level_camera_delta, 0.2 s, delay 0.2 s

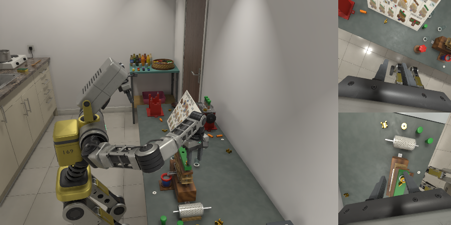R 128 674 911, 0 100 0, -85 1 -53, 48. L -226 580 1388, 29 95 10, 33 0 -94, 35. Base. Camera 911, 1 43 90, 100 -2 0

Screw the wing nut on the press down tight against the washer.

R475500519499487500501 L500500500 B500500500
